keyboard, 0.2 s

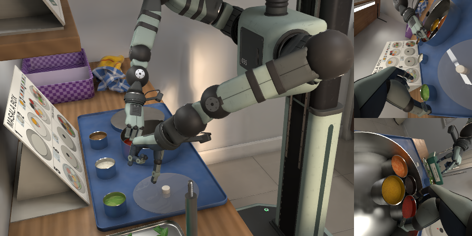R -158 610 1071, -29 96 -5, 20 1 -98, 35, tips 13 6 104, 13 70 106, 5 38 53, -9 36 47. L -104 538 814, -32 94 -12, 72 15 -68, 47, tips 12 2 105, 12 -80 105, 5 -36 63, -8 -34 55. Base. Camera 655, -2 44 90, 100 4 0

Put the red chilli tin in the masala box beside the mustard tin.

R> f1 x15 L> x1
